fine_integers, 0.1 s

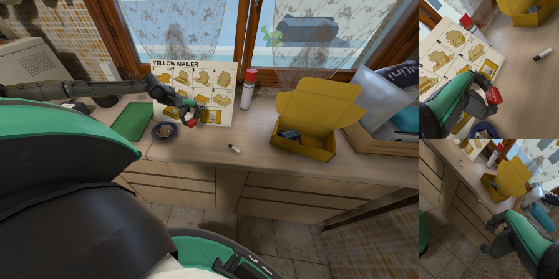R 332 -332 150, 0 -1 -100, 77 64 0, 34, tips 15 22 125, 24 71 126, 6 71 126, -10 40 67, -22 39 60. L 425 390 99, 0 0 -100, -98 18 0, 35, tips 15 -23 124, 23 -73 125, 6 -73 125, -10 -42 57, -22 -41 52. Base. Head 34 46. Camera 83 45 500, 55 39 -74, 56 -83 -2
33169,-33182,14976,13356,28385,-58,3398,1469,2224,12465,2395,7116,12566,617,7128,12557,-1005,3965,6651,-2154,3893,5954,42475,38975,9861,20138,-24111,31,3516,1505,-2279,12388,2313,-7285,12541,637,-7304,12495,-969,-4246,5651,-2176,-4114,5151,0,0,0,5951,8045

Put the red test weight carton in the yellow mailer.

33180,-33200,14963,13357,28388,-48,3382,1481,2211,12466,2393,7120,12564,615,7133,12554,-997,3896,6695,-2137,3943,5985,45344,34030,10032,19499,-24629,30,2028,1643,-3752,12033,2250,-6569,12386,619,-6519,12279,-978,-4177,5659,-2107,-4032,5226,-3,6,0,5942,8046
